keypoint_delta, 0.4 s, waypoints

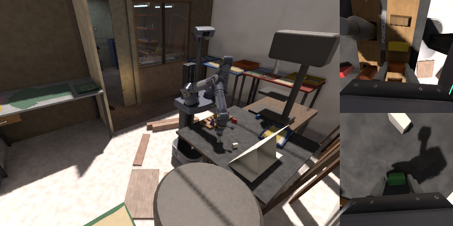R 416 922 1129, 0 100 0, -43 0 -90, 59. L 518 915 1530, 0 100 0, -58 0 81, 43. Base. Camera 1759, 0 51 86, 100 0 0

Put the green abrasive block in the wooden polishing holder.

R500500500491500481509500519 L500500500494501509507501491 B500500500
